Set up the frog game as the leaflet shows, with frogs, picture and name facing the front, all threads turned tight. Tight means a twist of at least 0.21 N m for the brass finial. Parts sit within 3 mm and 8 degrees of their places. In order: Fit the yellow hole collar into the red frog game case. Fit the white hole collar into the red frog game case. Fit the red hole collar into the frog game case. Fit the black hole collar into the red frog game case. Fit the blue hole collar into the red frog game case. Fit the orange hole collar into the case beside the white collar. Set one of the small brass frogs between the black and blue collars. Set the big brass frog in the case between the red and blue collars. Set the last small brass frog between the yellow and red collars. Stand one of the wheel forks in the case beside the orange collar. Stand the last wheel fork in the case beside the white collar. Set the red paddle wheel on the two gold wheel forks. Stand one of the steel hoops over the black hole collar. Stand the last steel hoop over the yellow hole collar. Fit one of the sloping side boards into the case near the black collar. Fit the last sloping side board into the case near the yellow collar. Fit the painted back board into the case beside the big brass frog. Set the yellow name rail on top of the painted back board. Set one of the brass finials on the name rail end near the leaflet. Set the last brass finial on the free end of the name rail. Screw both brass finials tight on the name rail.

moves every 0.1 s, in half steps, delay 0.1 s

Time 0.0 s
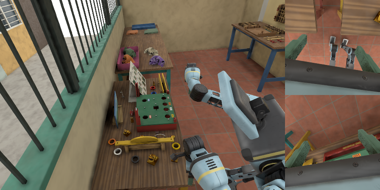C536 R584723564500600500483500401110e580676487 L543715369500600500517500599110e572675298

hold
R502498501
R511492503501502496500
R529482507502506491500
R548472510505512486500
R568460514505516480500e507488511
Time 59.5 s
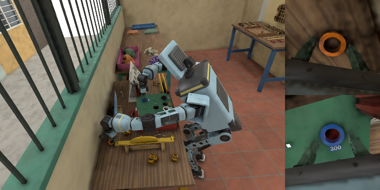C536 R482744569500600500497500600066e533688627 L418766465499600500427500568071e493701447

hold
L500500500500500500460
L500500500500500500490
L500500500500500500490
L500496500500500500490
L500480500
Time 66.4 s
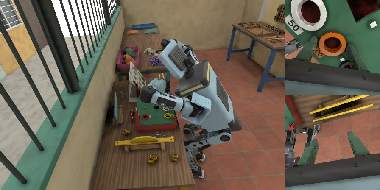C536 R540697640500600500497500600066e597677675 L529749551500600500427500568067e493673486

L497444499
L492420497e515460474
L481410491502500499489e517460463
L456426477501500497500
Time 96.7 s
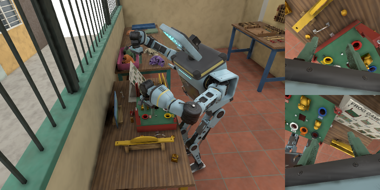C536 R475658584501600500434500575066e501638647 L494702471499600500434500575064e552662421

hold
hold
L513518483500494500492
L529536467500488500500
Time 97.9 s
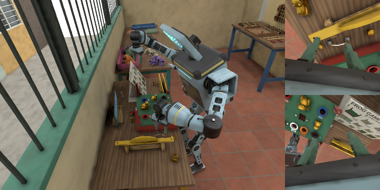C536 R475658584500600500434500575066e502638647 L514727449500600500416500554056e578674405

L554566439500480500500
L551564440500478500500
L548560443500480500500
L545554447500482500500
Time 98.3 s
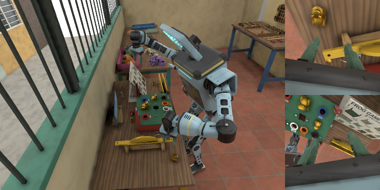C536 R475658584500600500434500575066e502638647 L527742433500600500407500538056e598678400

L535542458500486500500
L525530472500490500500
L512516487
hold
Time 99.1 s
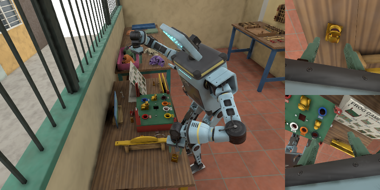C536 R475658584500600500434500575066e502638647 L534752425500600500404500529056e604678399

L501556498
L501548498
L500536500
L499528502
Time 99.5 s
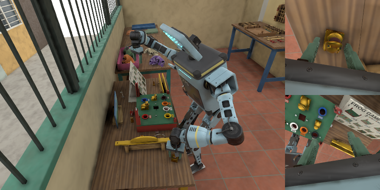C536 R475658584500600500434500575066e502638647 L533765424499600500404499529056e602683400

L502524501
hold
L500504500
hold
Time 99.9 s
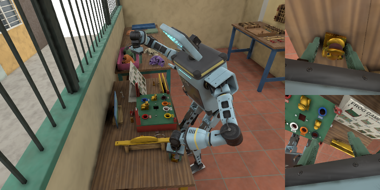C536 R475658584500600500434500575066e502638647 L533769425499600500404499529056e602684401

L500500500500500500460
L500500500500500500460
L500500500500500500460
L500500500500500500490
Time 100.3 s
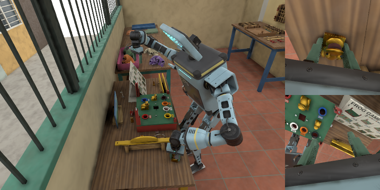C536 R475658584500600500434500575066e502638647 L533769425499600500404499529042e602684401

L500488500500500500490
L500466500500500500490
L498442499
L498430499
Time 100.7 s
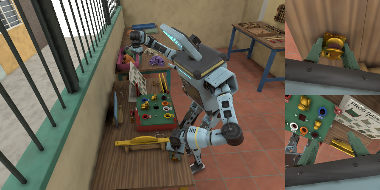C536 R475658584500600500434500575066e502638647 L533762424499600500404499529042e603682400

L499434502
L500450500
L500470500
L500488500
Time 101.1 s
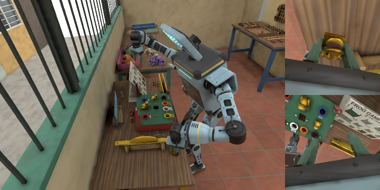C536 R475658584500600500434500575066e502638647 L533751425499600500404499529042e605678399

hold
hold
hold
R507522519500502500472 L498470508500496500500
R516544538500506500500 L494446519500488500500
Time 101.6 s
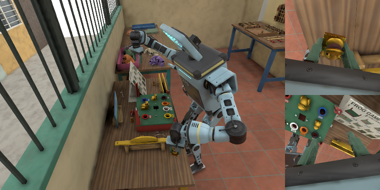C536 R476658584500600500434500575065e502639649 L533750425499600500404499529042e605678399

R521564554500508500500 L489454538500478500500e479488500
R525574564500510500500 L484480554500468500500e463500504
R526580568500510500500 L480494559500464500500e456510508
R526578566500510500500 L480496559500464500500e455512510
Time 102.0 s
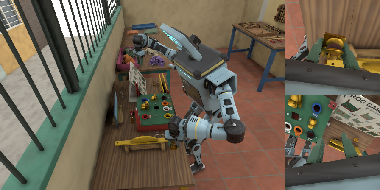C536 R481673597500600500439500579038e512650662 L531743434499600500400499510042e599677399

R526578566500510500500 L482498559500464500500
R526580566500512500500 L482500559500464500500
R526580568500512500500 L482500559500464500500
R526580568500510500500 L480498559500462500500
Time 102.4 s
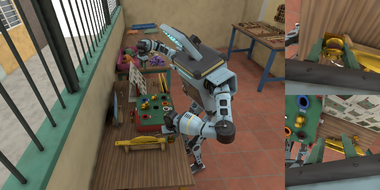C536 R486688609500600500445500583038e523659671 L527743445499600500401499486042e591680401

R528580567500510500500 L482498559500462500500
R528578567500510500500e589538529 L482500559502464501500
R526578566500510500500e585538521 L482500559502464501500e451512523
R526580566500510500500e586536513 L481498557500462500500
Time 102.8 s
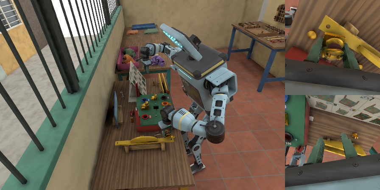C536 R491706624500600500452500588038e543668679 L523743458499600500409499459042e581684406

R526578566500510500500 L478496558500462500500
R527582569501510498500 L484502560500464500500
R526578568500512500500 L483498557500464500500
R526578568500512500500e569512500 L480498559500464500500
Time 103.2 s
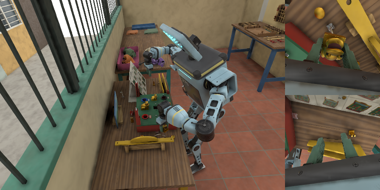C536 R498726641501600500459500591038e565673681 L519743472499600500426499433042e567688414

R526580566500510500500e564518496 L480500559500464500500
R526580566499510502500 L482500559499464502500
R525574564502510501500 L482500559500462500500
R523566557502510501500e535506496 L480496559500462500500
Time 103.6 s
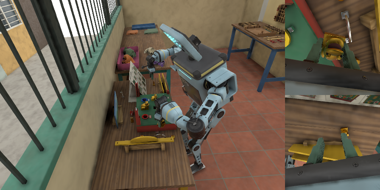C536 R503741653501600499466501594038e574676680 L515743484500600500445499417042e560691420

R518554545500508500500e525512495 L482500559502464501500
R512536531 L482500559501464502500
R508518515500502500500 L483500557500464500500
R503504505 L481496557500464500500
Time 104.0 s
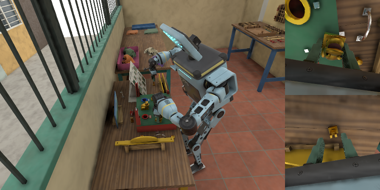C536 R507753664501600500471501596038e579677679 L511743498499600500473500404042e550695433

L483498556500466500500
L485500552499468502500
L488498540499476502500
L492498527500484500500
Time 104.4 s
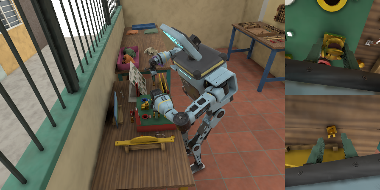C536 R508753664501600500472500596038e579677679 L507743509499600500496500400042e545696441

L496498513500490500500
hold
hold
L502508501
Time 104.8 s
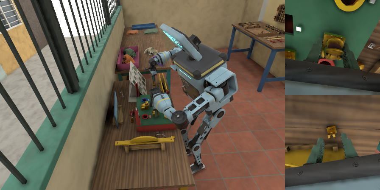C536 R508753664501600500472500596038e579677679 L506743512499600500504500400042e543697445

L503518503501500498500
L503522503
L501518502
L500516500
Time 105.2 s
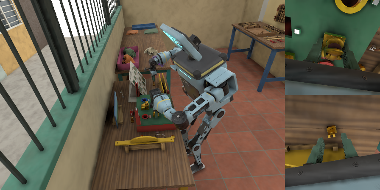C536 R508753664501600500472500596038e579677679 L507746513500600500504500400042e544699445

L500516500
hold
L500504500
hold
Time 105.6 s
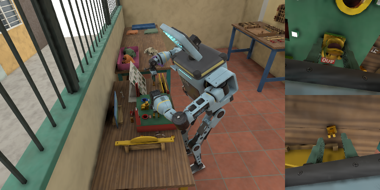C536 R508753664501600500472500596038e579677679 L507748513500600500504500400042e544700445

hold
L500502500
L500502500500500500510
L500500500500500500509
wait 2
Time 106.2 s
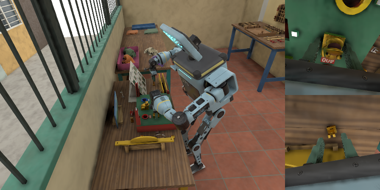C536 R508753664501600500472500596038e579677679 L507748513500600500504500400052e544700445

R500504500 L500498500
R501526498 L500478500
R501548498 L500456500
R501554498e487514500 L498442499e485462495
R500550500e490516499 L500438500e479444492
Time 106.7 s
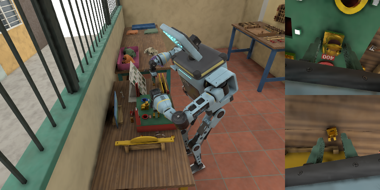C536 R508760664501600500472500596038e577679679 L507742513500600500504500400051e542695445

R500540500e490512499 L500448500e483450493
R502530501 L500464500
R500516500 L500480500
L500494500
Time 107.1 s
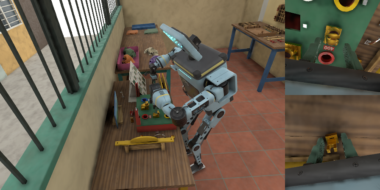C536 R508768664501600500472500596038e575680679 L507732513500600500504500400051e540688444

hold
R500500500500500500462
hold
hold
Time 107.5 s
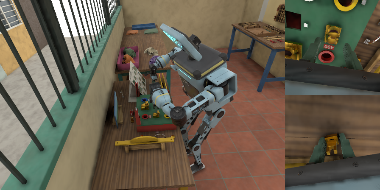C536 R508769664501600500472500596025e575680679 L507732513500600500504500400051e540688444

hold
R500496500
R501478498
R501458498
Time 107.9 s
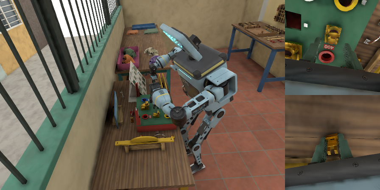C536 R508768664501600500472500596026e575680679 L507732513500600500504500400051e540688444

R500446500e518492501
R500442500e520492497
R500452500e515492498
R500466500
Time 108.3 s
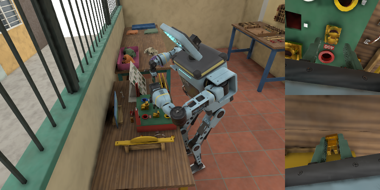C536 R508755664500600500472500596026e579677679 L507732513500600500504500400051e540688444

R500484500
hold
hold
hold
R498470499 L507490475e508472473
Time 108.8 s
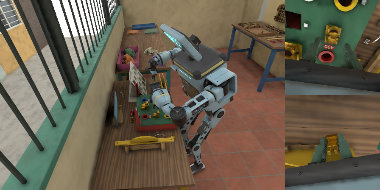C536 R508753664501600500472500596026e579677679 L507732513500600500504500400051e540688444

R498440499 L518476447e520460446
R502414499 L527464423e536466427
R502402499500500500500 L533464412e550476423
R501394498e506490500 L532458405
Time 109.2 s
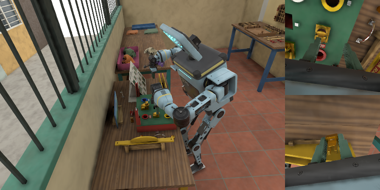C536 R508739664500600500472500596026e582674679 L511727500500600500504500400051e547681430

R500394500e499488502 L532458405
R500396500e494472505 L534460406
R500394500e492442506 L532458405
R500394500e493424504 L533458403
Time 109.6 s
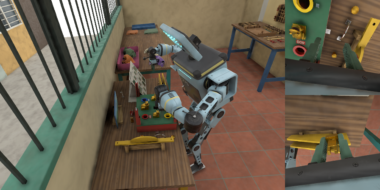C536 R508716664500600500472500596026e582667680 L518717480499600500504500400051e562675414

R501394498e494418500 L532458405500500500500
R501394498e495416494 L532458405
R499396496e497418491 L532458405
R499406475500492500500e496416484 L534460406
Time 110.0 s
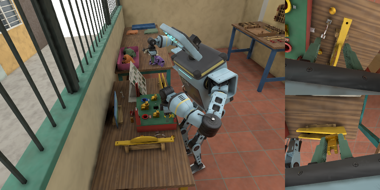C536 R508692663501600500472500596026e581650679 L525708459499600500504500400051e581670403

R498420449500482500500e488430486 L532460405
R500450423500474500500e476460495 L531462409
R499478404498468499500e472468496 L528464419
R500494396498464499500e459476498 L523472438500500500500
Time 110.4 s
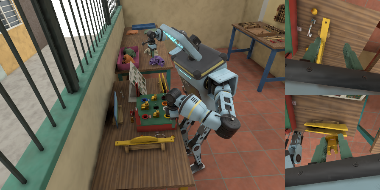C536 R508678650500600501458499591026e577638677 L532699439499600500504500400051e597666399

R501500392498464499500 L515482456
R501500392498464499500 L507488477
R500502396498464499500
R498502410498468499500 L498500499
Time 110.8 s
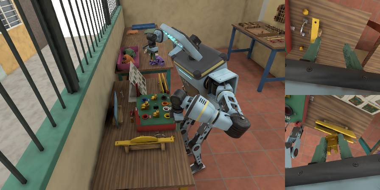C536 R508677627501600501435500576026e561638677 L535696431499600500504500400051e602665398

R499502420498474499500
R498500429498478501500
R501500440498480501500e424514483
R500500450498484499500e460476482
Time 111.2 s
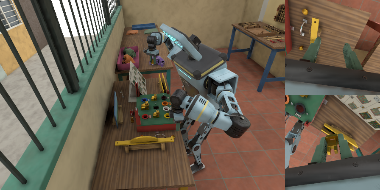C536 R508677610500600500421500561026e541642675 L535696431499600500504500400051e602665398

R501500454500484500500e487440475
R499498454499484502500e498422470
R499498441498482501500e501404454
R497498418498474501500e485388431
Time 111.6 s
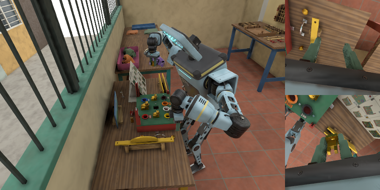C536 R508677600500600500414500551026e539626668 L535696431499600500504500400051e602665398

R499498399500466500500
R499496391498464499500
R499500391498464501500
R499500393498464501500e438460406
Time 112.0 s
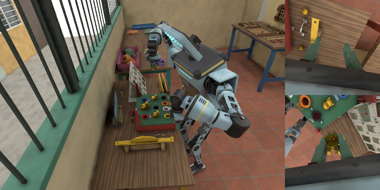C536 R508677581501600501405501532026e532609653 L535696431499600500504500400051e602665398

R499506393498464501500e419492413
R497520397498466499500e410512417
R498544416498472499500e412530426
R497574447498482501500e415552448
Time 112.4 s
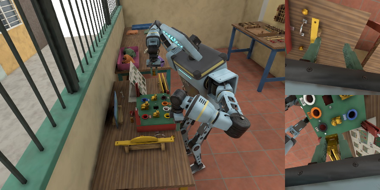C536 R508681556501600501400501503026e511607628 L535696431499600500504500400051e602665398

R497596476498492501500e420572468
R498606493e427584478
R498608499e439584482
R498606499e449580483
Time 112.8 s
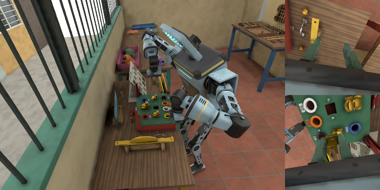C536 R508702551501600500400501497026e495624623 L535696431499600500504500400051e602665398

R498604499e455582482
R499606502e463578478
R499604502e468566474
R500598500e476556474
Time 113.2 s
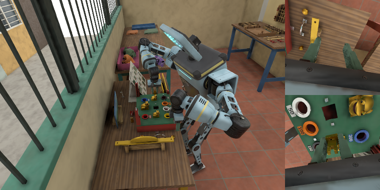C536 R508722551501600500400501497026e488636619 L535696431499600500504500400051e602665398

R500582500e483548474
R501564502e488540484
R499538502e493522488
R498514499e498508493
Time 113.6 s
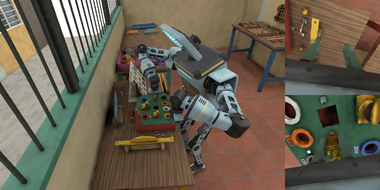C536 R508741551501600500400501497026e484648614 L535696431499600500504500400051e602665398

Re499508502
hold
R501502502
hold
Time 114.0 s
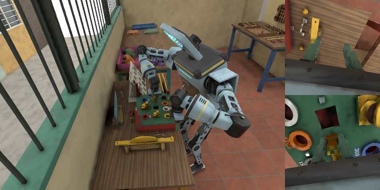C536 R508743551501600499400501497026e484649614 L535696431499600500504500400051e602664398

R500500500
R502508499500498500500
R502518499
R502520499
